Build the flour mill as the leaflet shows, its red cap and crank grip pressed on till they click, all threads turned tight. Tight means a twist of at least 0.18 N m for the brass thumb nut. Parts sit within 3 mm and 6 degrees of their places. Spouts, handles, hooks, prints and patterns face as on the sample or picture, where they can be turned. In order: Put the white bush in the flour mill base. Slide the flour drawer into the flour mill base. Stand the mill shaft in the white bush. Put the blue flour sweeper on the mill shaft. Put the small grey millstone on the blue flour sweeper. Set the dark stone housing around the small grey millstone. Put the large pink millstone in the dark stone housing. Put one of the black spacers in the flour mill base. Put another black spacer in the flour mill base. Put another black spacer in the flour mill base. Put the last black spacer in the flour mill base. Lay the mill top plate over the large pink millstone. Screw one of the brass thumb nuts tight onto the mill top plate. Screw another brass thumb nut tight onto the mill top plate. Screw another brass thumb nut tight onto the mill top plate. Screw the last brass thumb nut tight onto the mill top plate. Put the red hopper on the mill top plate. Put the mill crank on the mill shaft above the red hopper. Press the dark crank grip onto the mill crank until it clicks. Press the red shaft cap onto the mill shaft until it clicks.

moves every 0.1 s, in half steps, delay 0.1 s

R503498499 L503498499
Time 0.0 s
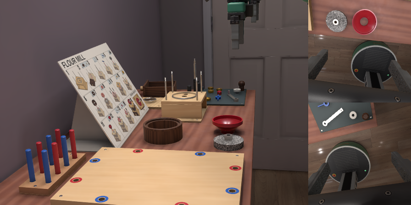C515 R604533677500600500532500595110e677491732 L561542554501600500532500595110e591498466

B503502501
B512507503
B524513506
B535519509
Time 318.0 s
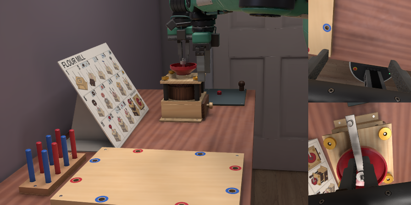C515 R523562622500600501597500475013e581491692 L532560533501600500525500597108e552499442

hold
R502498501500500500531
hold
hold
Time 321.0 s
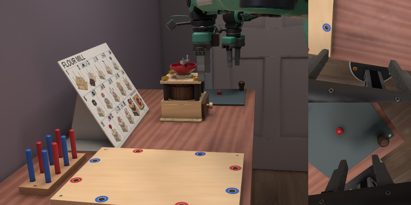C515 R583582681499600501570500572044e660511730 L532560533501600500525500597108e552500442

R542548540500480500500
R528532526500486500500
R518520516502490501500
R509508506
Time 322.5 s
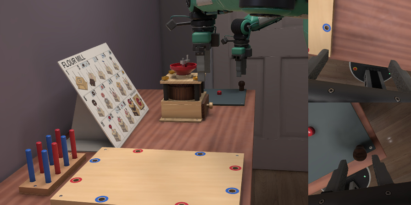C515 R592594690499600501557500582044e674515729 L532560533501600500525500597108e552500442

R505524498
R504544500
R502556501500500500500
R503550499
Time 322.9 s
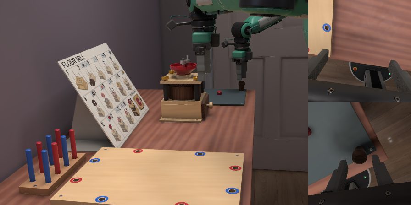C515 R592599690499600501557500582044e672516729 L532560533501600500525500597108e552500442

R501532498
R501514498
hold
R503498499
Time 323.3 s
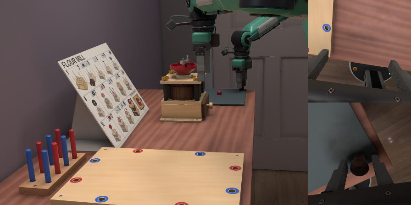C515 R592607690500600501557500582044e669516729 L532560533501600500525500597108e552500442

hold
R503498499500500500460
R501498498500500500460
R501498498500500500464
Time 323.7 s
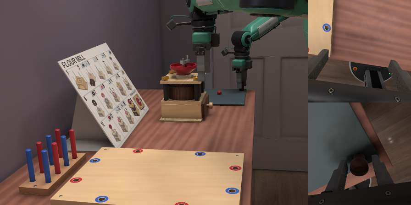C515 R592607690500600501557500582036e669516729 L532560533501600500525500597108e552500442

hold
R503498499
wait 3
R501488498 L505498509501502503460
R501476498 L508498523502504505460
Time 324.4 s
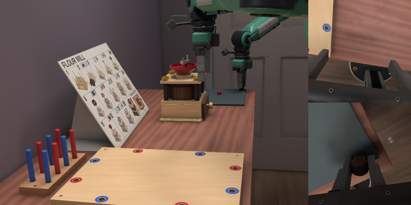C515 R592607690500600501557500582028e669516729 L532560533501600500525500597108e552500442

R494466493 L512498546505506510460
R485460488 L517498567507508516460
R469450475 L522498586510512519460e456484562
R453442462 L525498600511514521460e449482579
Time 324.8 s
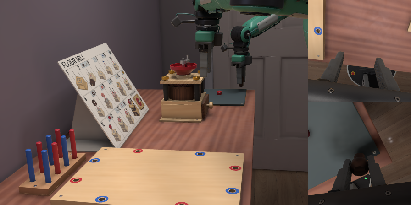C515 R591601689500600501557500582028e669516729 L534560542494600503529499596045e548499448

R442436451e417474504 L525498605512514524473e448484587
R437432447e409470501 L525498605512514524500e451488590
R434430444e405466497 L527496605512514524500e454488600
R437432443 L528496603512514524500e460490607
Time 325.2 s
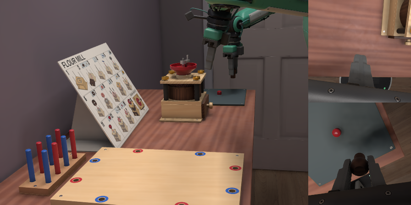C515 R579588680500600501557499582028e654511730 L539560564478597512539498592000e537495466

R434432444 L527496605512514524500
R434434444 L525496605512514524500
R431434441 L522498603512510529500
R431436441 L516502596515506532500
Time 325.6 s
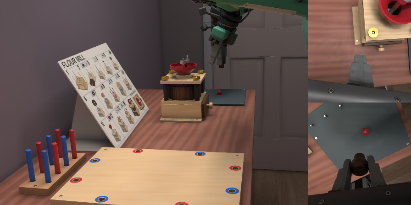C515 R565574668500600501557500582028e635504727 L545559587463590522549498587000e529493490

R433438441e411460463 L507506585515500534500
R431438441e414456457 L501508574515496534500
R429438440 L497510563515492534500
R429440440 L493510555513490533500
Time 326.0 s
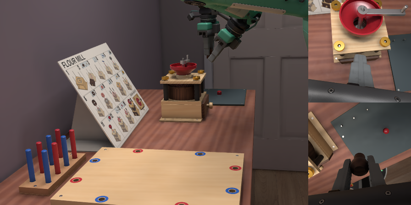C515 R550560656500600501557499582028e616495720 L547561606443576531550501587000e527494514

R429444440 L491510550513488533500
R432452443 L491510546513488533500
R443468449 L490512541513486533500e523500589
R456484459 L490512537511486532500e535484596
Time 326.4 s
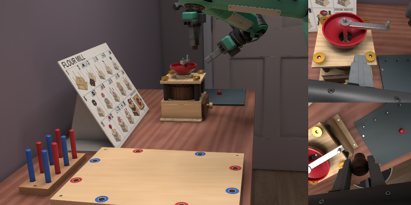C515 R534549644500600500557500582028e600489710 L545563618425558532542504591000e530498534

R475502475 L490510537511486532500e542480596
R489512489 L490510537514486531500e545490593
L490510537514486531500
R501504498 L489510534512486530500
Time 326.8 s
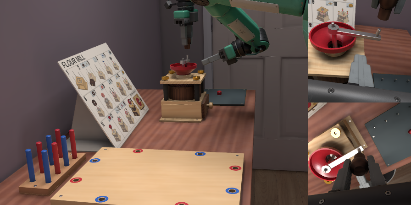C515 R528549638500600500557500582028e593488704 L542566626410535527531504595000e539495555

R501500496 L487512533511488532500
L483510532512488530500
L471508529511490526500
L457506526509492521500
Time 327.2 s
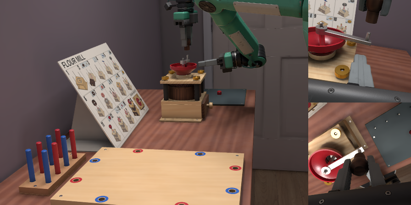C515 R528549638500600500557500582028e593488704 L538569634403511520521502598000e546502569

L452502518504496512500
L458498507
L471490502
L485486500
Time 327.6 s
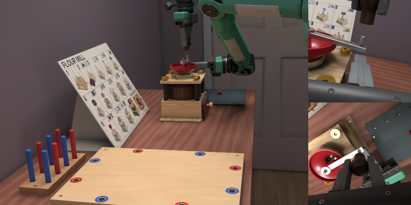C515 R528549638500600500557500582028e593488704 L529570639401501517517500599000e548505572

L496482499
L501480498e495492491
L501486498e496498494
Le497502497
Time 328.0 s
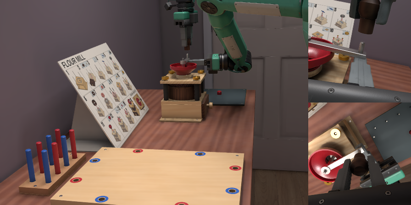C515 R528549638500600500557500582028e593488704 L527567639401501517517500599000e547502570

hold
hold
hold
hold
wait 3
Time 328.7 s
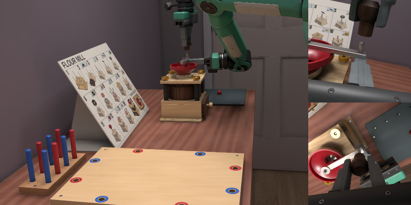C515 R528549638500600500557500582028e593488704 L527566639401501517517500599000e547502570

R502504494
R502512494
R503516497
R503516497
R501512496
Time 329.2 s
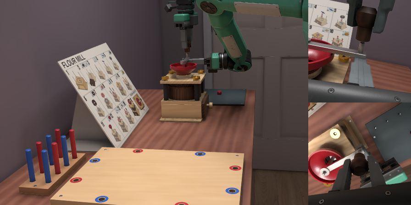C515 R528552638500600500557500582028e593489704 L527566639401501517517500599000e547502570

R501508496
R501506496
L501496496
hold
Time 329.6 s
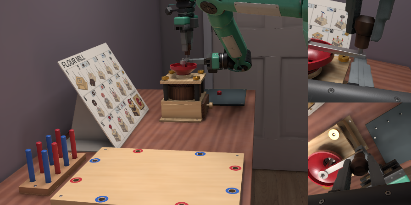C515 R528554638500600501557500582028e592490704 L527566639401501517517500599000e547502570

hold
R503506499
R503514499e498502499
R503518499 L501496498
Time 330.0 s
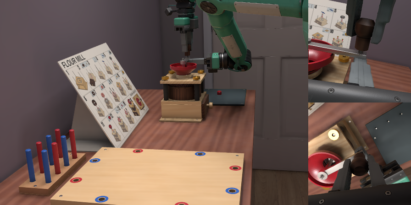C515 R528555638500600500557500582028e592491704 L527566639401501517517500599000e547502570

R501516496 L501494498
R501520496 L503488499
R503526499 L503484499
R503530499 L503480499
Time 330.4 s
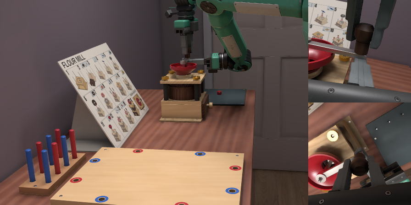C515 R528557638499600500557500582028e592491704 L527567639401503517517500599000e547502570

R503534497 L503478499
R503534497 L502476501
R505530498
R505520498 L499478502
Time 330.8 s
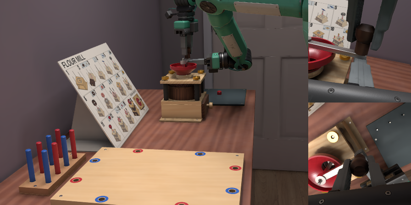C515 R527558638499600500557500582028e592492704 L527567639402505517517500599000e546502569

R506510496 L500484500
R506504496 L500488500
R506500496 L500492500
R504500495 L500494500
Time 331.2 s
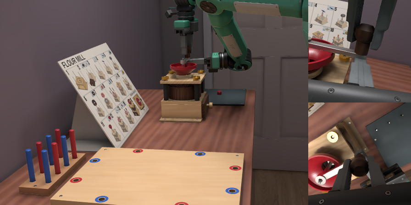C515 R527557638499600501557500582028e592491704 L527566639401503517517500599000e547502570

hold
hold
R504502495500500500510
hold
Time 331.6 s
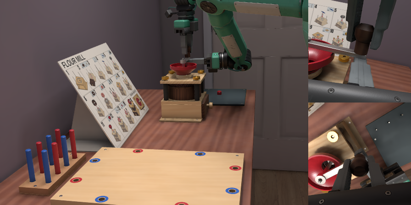C515 R527557638499600501557500582028e592491704 L527566639401502517517500599000e547502570

hold
hold
hold
hold
R501486498 L501508496
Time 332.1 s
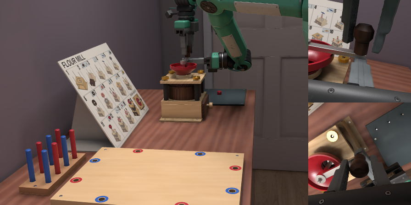C515 R528557638499600501557500582038e592491704 L527566639401501517517500599000e547502570

R501472498 L503516497
R501454498 L506520496
R503444499 L513516494
R512448507e514478503 L524508492
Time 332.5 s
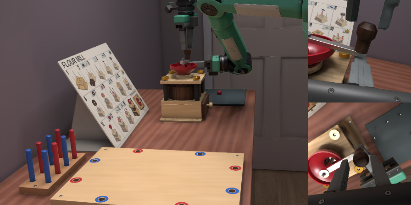C515 R528551638499600501557500582038e593489704 L527570639401501517517500599000e547504571

R524464520e526484515 L536502491
R544480541e548498536 L549496485498502495500
R558494560e564510549 L554492476494506487500
R570514568e577520556 L544490466492510477500
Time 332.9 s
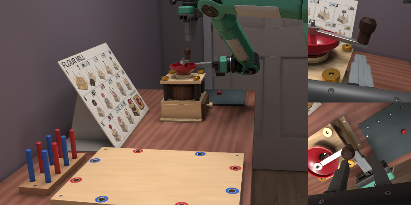C515 R534544645499600501557500582038e599486708 L536570637402504518518500598000e548505572

R572534569e581532556 L529486460489512472500
R567552565e579540551 L516484459488514470500
R560564560e572542541 L512484459487514467500
R553576555499500497500e564546534 L512484459487514467500
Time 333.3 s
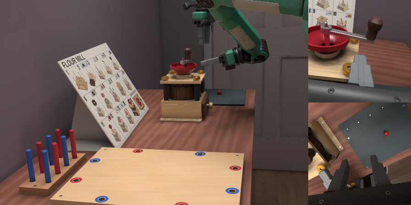C515 R548553660499600501557500582038e616492720 L541568629407526526528504596000e543497563

R549584550e558544527 L512484458486514469500
R544590541 L514486458486514469500
R538592534 L514484458487514467500
R532598532 L514482458489514468500
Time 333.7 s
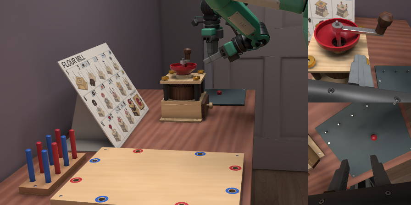C515 R558572670500600500557500582038e630501726 L544565620419550532539505592000e536489547

R529598529 L514484458489514468500
R525592523e517526507 L515484456486514469500
R519578516 L515484456486514469500
R513554510 L514484458488512470500
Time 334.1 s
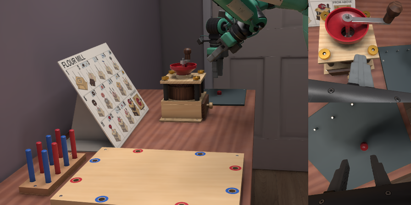C515 R563592676500600500557500582038e635509728 L547561612436570533550503587000e532483528

R509534506 L513484462489512472500
R504512501 L512488470493508480500
R503502499 L508492475494504487500
L498496471495500490500
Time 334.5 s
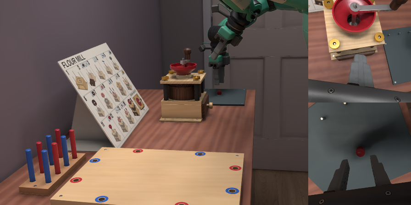C515 R565599677500600500557500582038e636512728 L549559605452582532556500583000e531480513

L491498458493496491500
L485502434492492488500
L481502413490488483500
L478502397487486478500
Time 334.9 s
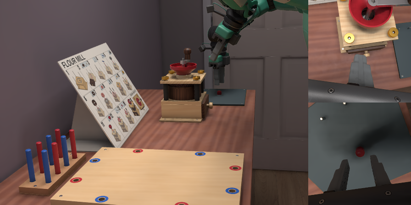C515 R565599678500600500557500582038e636512728 L547559594458587526553500585000e532479503

L476502392487484478500
L475502389487484478500
L475502389488486476500
L477500390488486476500e539514397
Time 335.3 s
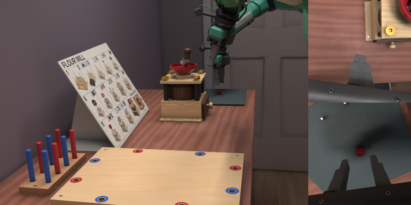C515 R565599677500600500557500582038e636512728 L541559572471595514543500590000e535481480

L477500390490484477500e544516399
L476500392490484477500e546520406
L477500394490486477500e546524417
L480500404491488479500e543522429
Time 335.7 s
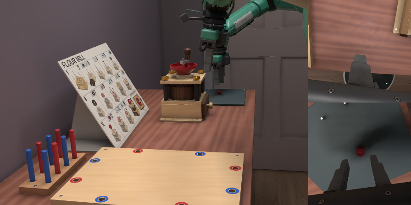C515 R565599677500600500557500582038e636512728 L536560549488599505533499594000e545485457

L485500419492488482500e535522445
L489500442494490487500e525514465
L494500465497494492500
L498498484
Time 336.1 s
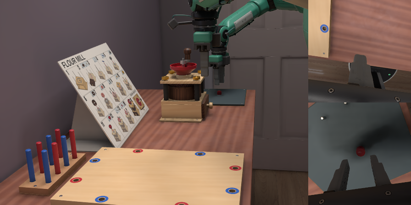C515 R565599677500600500557500582038e636512728 L533560534500600500526500597000e553490444

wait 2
L502498501500500500500
hold
R500500500500500500496
R502508501 L503500499
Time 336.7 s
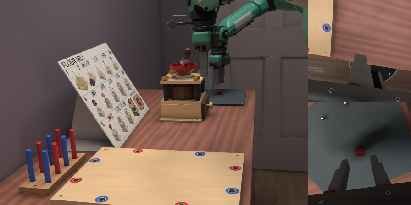C515 R565599677500600500557500582038e636512728 L532560533501600500525500597000e554490443

R502520501
R501536503
R501546503
R501542503
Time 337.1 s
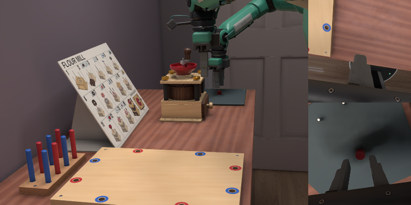C515 R565603678500600500557500582034e635513728 L532560533501600500525500597000e554490443

R502528501
R503512499
hold
hold
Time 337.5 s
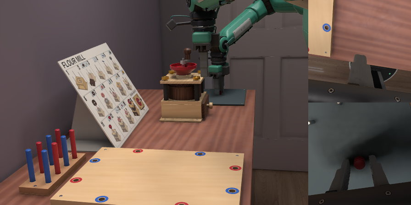C515 R565610678500600500557500582034e633516728 L532560533501600500525500597000e554490443

R500498500502500501466
hold
R503498499
R503498499
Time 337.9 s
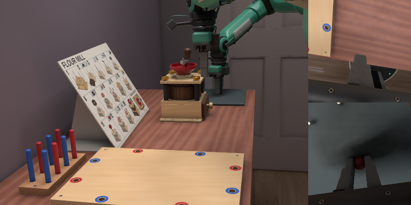C515 R565610678500600501557499582019e633516728 L532560533501600500525500597000e554490443

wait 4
R502498501
hold
hold
hold
R500488500
R501474498e500488500
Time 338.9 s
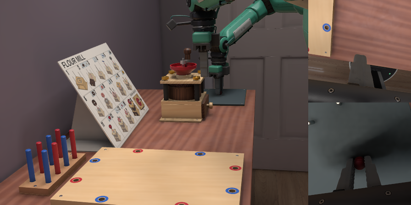C515 R565610678500600501557499582019e633516728 L532560533501600500525500597000e554490443

R501452487e502480501 Le499496504
R500436474e494478498
R494426455e479478494
R487420435e459474488
